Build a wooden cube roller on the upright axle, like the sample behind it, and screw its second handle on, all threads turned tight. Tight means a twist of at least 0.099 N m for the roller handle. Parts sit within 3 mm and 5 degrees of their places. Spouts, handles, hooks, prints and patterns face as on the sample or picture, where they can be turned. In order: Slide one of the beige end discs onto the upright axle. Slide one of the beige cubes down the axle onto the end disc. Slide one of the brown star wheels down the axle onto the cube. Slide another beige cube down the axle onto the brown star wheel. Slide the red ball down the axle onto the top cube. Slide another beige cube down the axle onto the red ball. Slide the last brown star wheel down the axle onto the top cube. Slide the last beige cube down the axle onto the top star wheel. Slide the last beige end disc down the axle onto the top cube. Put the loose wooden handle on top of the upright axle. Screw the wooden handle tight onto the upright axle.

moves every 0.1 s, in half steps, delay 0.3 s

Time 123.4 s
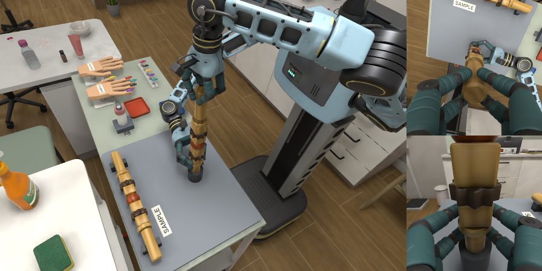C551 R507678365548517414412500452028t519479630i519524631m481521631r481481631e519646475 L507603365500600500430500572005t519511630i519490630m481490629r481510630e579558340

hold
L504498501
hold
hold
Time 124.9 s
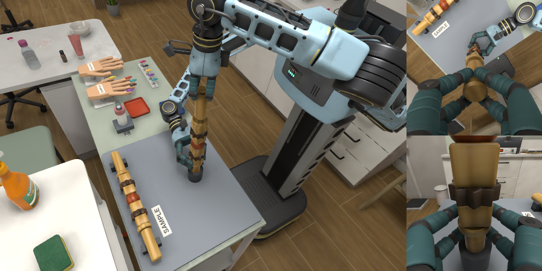C551 R507678365548517414412500452028t518479630i519523631m481521631r481481631e519646475 L507603365500600500533500594000t520507629i519491629m481494628r481508630e577563337

L503500500500636500500t498499500i500505498m500502499r500495498
L503500500500636500500t498500500i500504499m500501500r500496499e491518496
L503502500500638500500t498501500i500503499m500499500r500498499
L503502502498638499500t498502501i500502500m500498501r500499500
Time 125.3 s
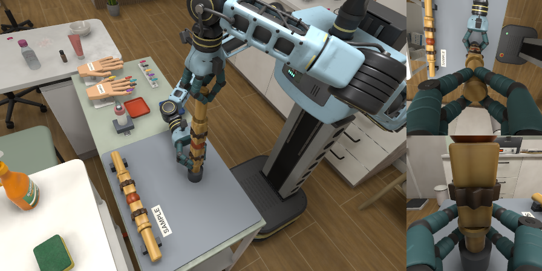C551 R507678365548517414412500452028t518479630i519523631m481521631r481481631e519646475 L507603365500600500595500532000t520507629i519491630m481494629r481509630e576565335

L503502502498638499500i500501500e492516497
L503502502500638500500t498502501m500497501r500500501
L503502500500638500500i500501500
L503502500500638500500i500499500r500501500e492514497
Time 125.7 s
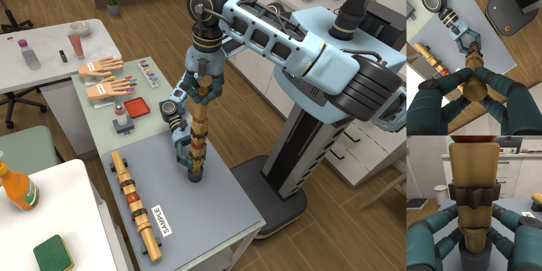C551 R507678365548517414412500452028t518479630i519523631m481521631r481481631e519646475 L507603365500600500593500463001t520508630i519491630m481494629r481509630e574568334

L503502500500636500500m500497502
L503502500497636500500t498503501
L504502501497638500500e493512500
L503502500498638499500
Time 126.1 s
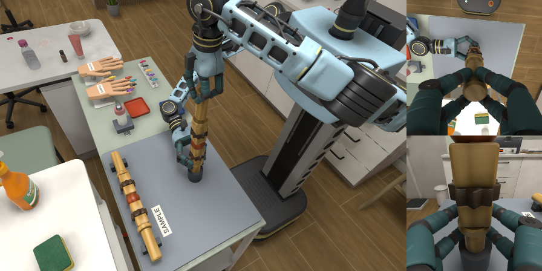C551 R507678365548517414412500452028t518479630i519523631m481521631r481481631e519646475 L507603365500600500528500404002t520508630i519490630m481493629r481509630e573570333

L502502501500638500500
L502502501500636500500m500496501e493512500
L504502501500638500500
L504502501500638500500
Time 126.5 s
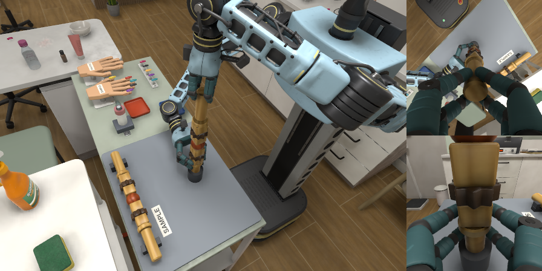C551 R507678365548517414412500452028t518479630i519523631m481521631r481481631e519646475 L507603365500600500458500409002t520508630i519490630m481494629r481509630e572572333

L503502500500638500500e494510501
L502502501499630502500
L502502501499592502500
L503502502500542500500t499503501m500496502r500501501
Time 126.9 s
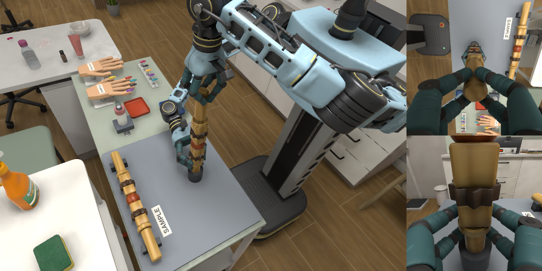C551 R507678365548517414412500452028t518479630i519523631m481521631r481481631e519646475 L507603365500600500405500467002t520508630i519490630m481493629r481509630e572574333

L503502500500470500500t499505501i500497501m500494502r500504501
L503502500500414500500t499509501i500493501m500490502r500508501e500494503
L503502500500376500500t499511501i500490501m500487502r500511501
L503500500500362500500t499512502i500489501m500486502r500511501
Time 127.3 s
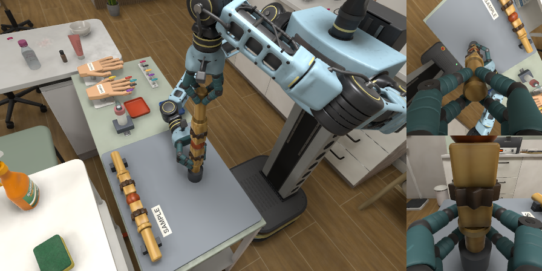C551 R507678365548517414412500452028t518479630i519523631m481521631r481481631e519646475 L507603365500600500401500515002t520508630i519490630m481493629r481509630e571575333

L504500501500356500500t499508501i500489501m500486502r500510501e505488503
L503502500500356500500t499503501i500492501m500488502r500504500
L502502501500356500500t499500500i500493501m500489502r500501500
L502502501500356500500e504488505
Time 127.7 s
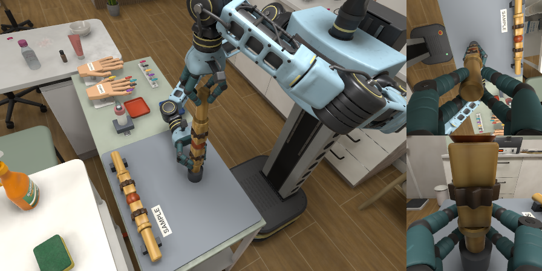C551 R507678365548517414413500452028t518478630i519523631m481521630r481481631e519646475 L507603365500600500419500441022t519520631i519482631m481484630r481520631e572573333

L502502501500356500500
L503504502500356500500m500494502
L503504502500358500500m500495502e507488505
L503504500500358500500i500497501m500496502
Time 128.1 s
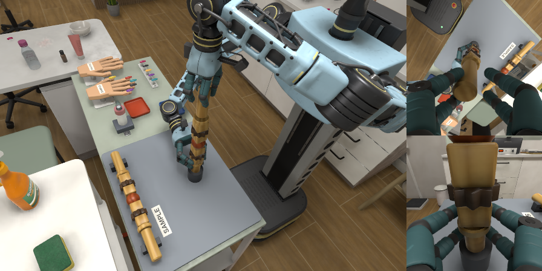C551 R507678365548517414413500452028t518478630i519523631m481521630r481481631e519646475 L507603365500600500479500402026t518521631i519478631m481478630r481521631e573571333

L503504500500356500500i500498501m500497502
L502504501502356501500e504488505
L502504501502356501500m500498502
L503504500500356500500i500498501
